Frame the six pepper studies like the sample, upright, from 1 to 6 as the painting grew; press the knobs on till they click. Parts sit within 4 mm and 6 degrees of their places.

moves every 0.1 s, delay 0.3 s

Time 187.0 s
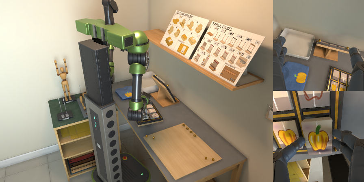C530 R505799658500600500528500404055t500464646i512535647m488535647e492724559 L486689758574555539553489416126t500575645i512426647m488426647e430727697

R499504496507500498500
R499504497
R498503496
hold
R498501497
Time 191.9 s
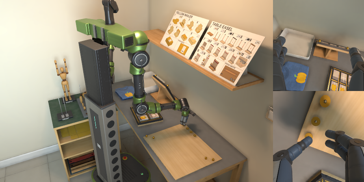C530 R594800626499600501443500418026t500478645i512522646m488521646e501730591 L486689758574555539553489416126t500575645i512426647m488426647e430727697

hold
hold
R500509500
R500518500499500499500t500503499i500498499m500497499
R500525500t500499500i500501500m500501500
R500525500t500503500i500498500m500498500
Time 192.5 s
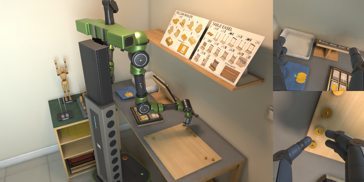C530 R597801625500600500440500420027t500477645i512522646m488521646e504730591 L486689758574555539553489416126t500575645i512426647m488426647e430727697

R499521499t500505498i500496499m500496499
R499515499t500508498i500494499m500494499
R499509499t500498501i500501501m500502501
Rm500504501
Rt500494502
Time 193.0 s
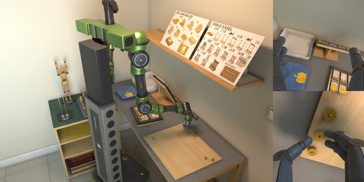C530 R597809625500600499440500420023t500480645i512520646m488519646e506730592 L486689758574555539553489416126t500575645i512426647m488426647e430727697

Rt500503500i500496500m500496500
Rt500505500m500495500
Ri500495500
Rt500505500i500495500m500495500
Rt500499500i500499500m500495500
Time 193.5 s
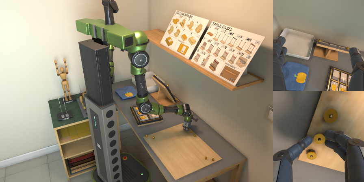C530 R597811625501600499440500420021t500480645i512519647m488519647e506730592 L486689758574555539553489416126t500575645i512426647m488426647e430727697

Rt500502499i500499499m500499499
Rt500505498i500497499m500497499
Rt500509497i500494498m500496498
Rt500507498i500495499
hold
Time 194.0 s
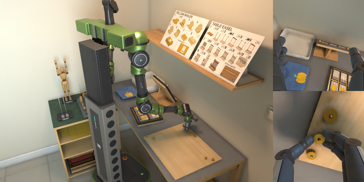C530 R597811625501600499440500420016t500482646i512516647m488515647e506730592 L486689758574555539553489416126t500575645i512426647m488426647e430727697

Ri500495498m500495498
hold
Ri500494498
hold
hold
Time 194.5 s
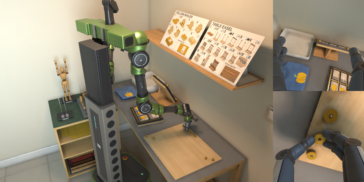C530 R597811625501600499440500420014t500484645i512515647m488515647e506730592 L486689758574555539553489416126t500575645i512426647m488426647e430727697

R499495499t500506498
R499490500m500495498
R495483502500499500500
R489478506500497500500t500507497
R476476515500493501500i500494498
R463476524500488501500
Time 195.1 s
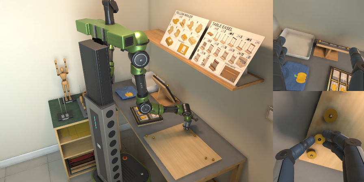C530 R597810625501600499440500420014t500484645i512515646m488515646e505730592 L486689758574555539553489416126t500575645i512426647m488426647e430727697

R449478534500483500500m500494498
R439480540501480500500t500507498i500493498
R433484544501479501500
R431486545501478501500
R431490545501478501500
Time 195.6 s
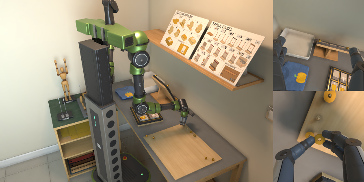C530 R587802632500600499449499414013t500485645i512515647m488515646e498730590 L486689758574555539553489416126t500575645i512426647m488426647e430727697

R433493544501478501500
R439496539501480501500
R448499534501483501500
R460503526501487501500
R471506519501491501500
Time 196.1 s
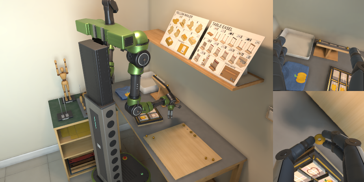C530 R559796650501600499479499402013t500485645i512515647m488515646e487729580 L486689758574555539553489416126t500575645i512426647m488426647e430727697

R482505510
hold
R496501501500499500500
hold
hold
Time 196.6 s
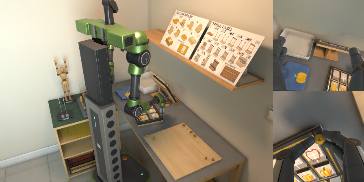C530 R545798659500600500493500400013t500485645i512515647m488515646e487728577 L486689758574555539553489416126t500575645i512426647m488426647e430727697

hold
R500505499501500500500
R501509499
R501513499
R501513499
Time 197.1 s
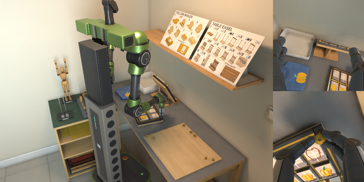C530 R545798659500600500494500400013t500485645i512515647m488515646e488728577 L486689758574555539553489416126t500575645i512426647m488426647e430727697

R500512499
R500509499
R499507499
R500505499
R500504499
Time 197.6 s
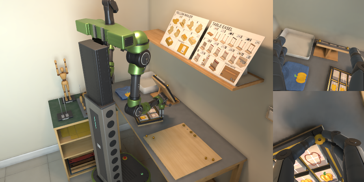C530 R545803659500600500494500400013t500485645i512515647m488515646e488728578 L486689758574555539553489416126t500575645i512426647m488426647e430727697

R500503499
hold
hold
hold
Rt500505498i500495498m500495498
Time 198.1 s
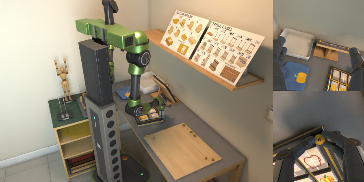C530 R545805659500600500494500400013t500485645i512515647m488515646e488729578 L486689758574555539553489416126t500575645i512426647m488426647e430727697

Rt500502499i500498499m500498499
Rt500499500i500501500m500501500
Rt500498500i500502500m500502500
Rt500497500i500503500m500504500
Rt500497500i500504500m500504500
R499500499
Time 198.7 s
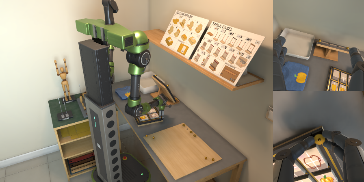C530 R545805659500600500494500400016t500483645i512516647m488516646e488729578 L486689758574555539553489416126t500575645i512426647m488426647e430727697

Rt500498500
hold
R500496499t500499500
R500490499
R500483500
R502478497500501500500
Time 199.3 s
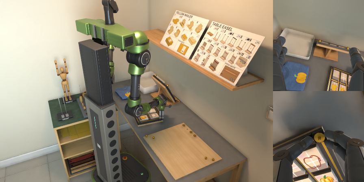C530 R545805659500600500494500400024t500479645i512520647m488520646e488729578 L486689758574555539553489416126t500575645i512426647m488426647e430727697

R514479487500506500500
R530483474500511500500t500498500i500501500m500501500
R546489461500517500500
R556494453500521500500t500499500
R562497448499524500500
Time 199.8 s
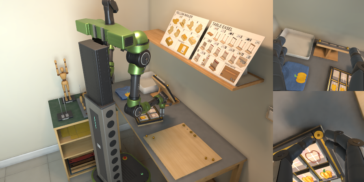C530 R548798656500600501489501401025t500479645i512520647m488520646e487728578 L486689758574555539553489416126t500575645i512426647m488426647e430727697

R564499446499525500500
R565500445499525500500
R565501445499525499500
R564503446499525499500
R561504448499524499500
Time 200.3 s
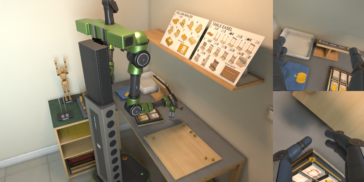C530 R572796638499600501460500408027t500477645i512521647m488521646e488729585 L486689758574555539553489416126t500575645i512426647m488426647e430727697

R555506453499522499500
R547506459499519499500
R537508469499515500500
R527508477499511500500
R516506486
